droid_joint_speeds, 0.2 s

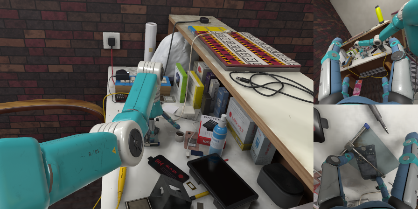R joints 50 38 12 48 18 -103 -18, 548 -554 17, 0 -6 -100, 100 -3 0, 78, tips 0 -44 123, 97 0 108, 0 47 123, -94 0 111. L joints 37 45 -15 137 -82 46 -85, 339 61 326, 8 -99 -7, -95 -10 31, 126, tips 0 73 123, 73 0 123, 0 -73 123, -73 0 123. Torso joints 363. Camera -131 -443 528, 85 -16 -51, -14 -99 7

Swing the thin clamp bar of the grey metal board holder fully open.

[0.05, 0.00, -0.01, -0.07, -0.01, 0.03, 0.00, 0.47, 0.000, -0.028, 0.003, -0.003, 0.000, 0.005, 0.000, 0.024, 0.002, 0.005, 0.000, 0.003, 0.00, 0.00, 0.00, 0.00, 0.00, 0.00, 0.00, 0.00, 0.000, 0.000, 0.000, 0.000, 0.000, 0.000, 0.000, 0.000, 0.000, 0.000, 0.000, 0.000, 0.000]
